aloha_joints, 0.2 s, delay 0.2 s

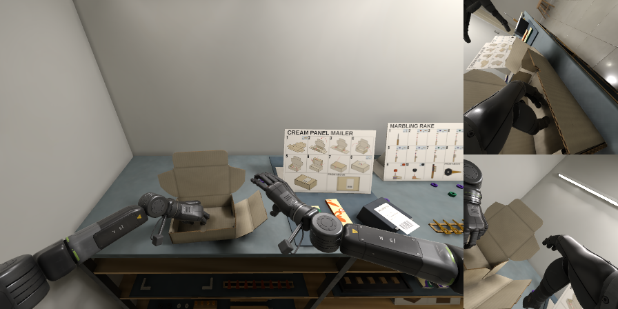R joints 56 56 -84 118 -28 -31 88, 497 -108 182, 64 30 -71, 55 47 69, 96, tips 15 -19 119, 21 112 121, 4 113 121, -12 113 118, -28 110 98. L joints 46 41 -64 86 -99 43 117, 508 140 20, 35 -2 -94, -9 99 -5, 24, tips 15 -27 124, 23 -65 125, 6 -66 125, -10 -40 66, -22 -39 60. Torso joints 381. Base. Head 0 35. Camera 77 0 651, 82 0 -57, 0 -100 0
[0.807, 0.714, -1.109, 1.497, -1.722, 0.757, 2.040, 0.25, 0.015, -0.027, 0.124, 0.023, -0.065, 0.125, 0.006, -0.066, 0.125, -0.010, -0.040, 0.066, -0.022, -0.039, 0.060, 0.978, 0.980, -1.462, 2.063, -0.487, -0.548, 1.534, 1.00, 0.015, -0.019, 0.119, 0.021, 0.112, 0.121, 0.004, 0.113, 0.121, -0.012, 0.113, 0.118, -0.028, 0.110, 0.098, 0.381, 0.000, 0.000, 0.000, 0.001, 0.609]

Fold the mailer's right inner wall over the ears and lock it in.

[0.802, 0.702, -1.121, 1.479, -1.739, 0.754, 2.042, 0.34, 0.015, -0.027, 0.124, 0.026, -0.082, 0.127, 0.006, -0.067, 0.126, -0.010, -0.041, 0.066, -0.021, -0.039, 0.059, 0.653, 0.971, -1.056, 1.900, -1.038, -0.124, 1.877, 1.00, 0.015, -0.019, 0.120, 0.021, 0.112, 0.121, 0.004, 0.113, 0.122, -0.012, 0.113, 0.118, -0.028, 0.111, 0.098, 0.381, 0.000, 0.000, 0.000, 0.000, 0.609]
